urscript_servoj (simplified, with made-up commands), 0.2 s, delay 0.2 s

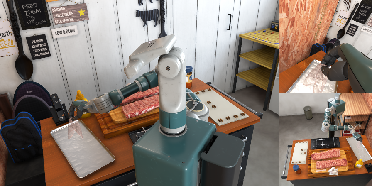R joints 96 48 -105 112 -157 56 -72, 647 -91 180, 46 28 -84, 89 -21 41, 0, tips 16 46 122, 23 57 124, 7 57 124, -10 43 56, -22 42 51. Torso joints 777. Base. Camera -207 476 826, 53 -70 -48, -82 -57 -8
servoj([1.6798, 0.8391, -1.8264, 1.9513, -2.7356, 0.9774, -1.2500])
rq_move(255)
set_thumb([0.016, 0.046, 0.122])
set_index([0.023, 0.057, 0.124])
set_middle([0.007, 0.057, 0.124])
set_ring([-0.010, 0.043, 0.056])
set_little([-0.022, 0.042, 0.051])
set_torso([0.777])
set_base([0.000, 0.000, 0.0000])

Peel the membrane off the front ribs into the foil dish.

servoj([1.6177, 0.7720, -1.8907, 1.7620, -2.7357, 0.8357, -1.2759])
set_thumb([0.016, 0.050, 0.121])
set_index([0.023, 0.055, 0.124])
set_middle([0.006, 0.055, 0.123])
set_little([-0.021, 0.041, 0.052])
set_torso([0.775])
set_base([0.000, 0.000, -0.0004])
